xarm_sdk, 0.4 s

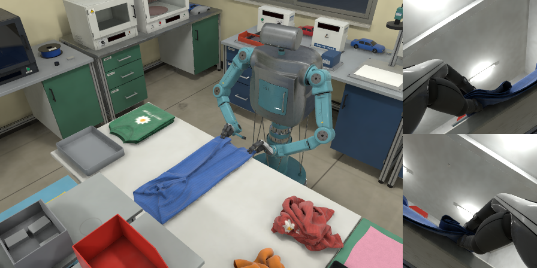R 475 -101 11, 96 24 -11, 10 3 99, 0, tips 16 35 125, 21 49 125, 8 51 127. L 479 99 10, 96 -27 -10, -10 3 -99, 0, tips 16 -37 126, 23 -52 126, 6 -51 127. Base. Camera 1649 909 1204, -56 -57 -60, -69 72 -4
right.set_servo_cartesian([475.0, -101.4, 10.8, 96.1, 0.1, 104.3])
right.set_gripper_position(0)
right.move_thumb(15.9, 35.1, 125.1)
right.move_index(21.2, 49.3, 125.3)
right.move_middle(7.6, 50.7, 126.9)
left.set_servo_cartesian([478.7, 99.2, 10.4, -95.9, 0.4, -105.6])
left.set_gripper_position(0)
left.move_thumb(16.2, -37.2, 125.9)
left.move_index(23.5, -51.7, 125.9)
left.move_middle(6.0, -51.4, 126.7)
base.move(0.0, 0.0, 0.0)

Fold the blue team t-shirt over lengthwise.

right.set_servo_cartesian([475.8, -101.2, 13.3, 96.7, 0.2, 104.3])
right.move_thumb(18.2, 64.9, 112.1)
right.move_index(18.7, 29.6, 115.6)
right.move_middle(5.1, 38.5, 120.4)
left.set_servo_cartesian([479.1, 99.7, 13.6, -96.6, 0.1, -105.6])
left.set_gripper_position(3)
left.move_thumb(18.4, -70.3, 111.2)
left.move_index(18.8, -33.4, 117.0)
left.move_middle(5.2, -40.1, 120.5)
base.move(0.2, 0.1, 0.0)
